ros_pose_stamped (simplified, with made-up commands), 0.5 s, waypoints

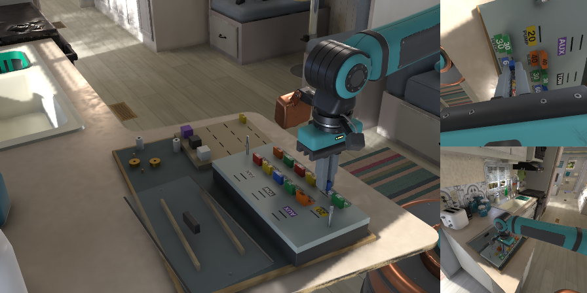R 683 -160 89, 0 0 -100, 95 -32 0, 7. Camera 1342 208 608, -61 -60 -51, -69 73 -3
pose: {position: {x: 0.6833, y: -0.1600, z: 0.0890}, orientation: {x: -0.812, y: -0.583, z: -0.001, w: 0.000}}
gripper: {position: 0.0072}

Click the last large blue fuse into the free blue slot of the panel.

pose: {position: {x: 0.6827, y: -0.1593, z: 0.0642}, orientation: {x: -0.812, y: -0.583, z: -0.001, w: 0.000}}
gripper: {position: 0.0002}
